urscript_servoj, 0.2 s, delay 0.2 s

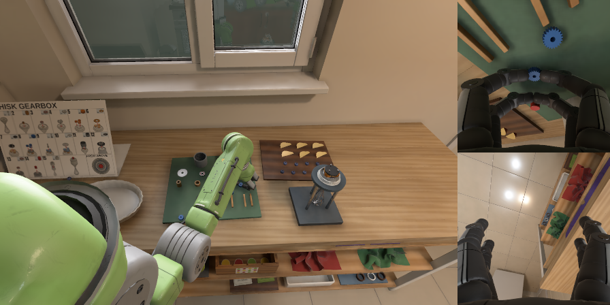R joints 30 0 95 22 108 162 28, 473 -426 185, 0 0 -100, 64 77 0, 126, tips 18 -74 147, 18 74 147, -18 74 147, -18 -74 147. L joints 4 -10 67 47 36 -108 -61, 583 230 13, 26 0 -97, 2 100 0, 12, tips 18 14 130, 18 -14 130, -18 -6 130, -18 6 130. Torso joints 697. Base. Head 28 46. Camera 105 37 706, 61 33 -72, 47 -88 0
servoj([0.5275, 0.0077, 1.6657, 0.3796, 1.8857, 2.8195, 0.4826]) # right
rq_move(0) # right
set_thumb([0.018, -0.074, 0.147]) # right
set_index([0.018, 0.074, 0.147]) # right
set_middle([-0.018, 0.074, 0.147]) # right
set_ring([-0.018, -0.074, 0.147]) # right
servoj([0.0757, -0.1666, 1.1682, 0.8167, 0.6284, -1.8920, -1.0606]) # left
rq_move(231) # left
set_thumb([0.018, 0.014, 0.130]) # left
set_index([0.018, -0.014, 0.130]) # left
set_middle([-0.018, -0.006, 0.130]) # left
set_ring([-0.018, 0.006, 0.130]) # left
set_torso([0.697])
set_base([0.000, 0.000, 0.0000])
set_head([0.4888, 0.7986])

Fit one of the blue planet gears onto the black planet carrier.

servoj([0.5281, 0.0081, 1.6648, 0.3799, 1.8863, 2.8193, 0.4823]) # right
servoj([0.0284, -0.1550, 1.2402, 0.7990, 0.6756, -1.9870, -1.0072]) # left
rq_move(255) # left
set_thumb([0.018, 0.012, 0.129]) # left
set_index([0.018, -0.010, 0.129]) # left
set_middle([-0.018, -0.003, 0.129]) # left
set_ring([-0.018, 0.003, 0.129]) # left
set_base([0.000, 0.000, -0.0001])
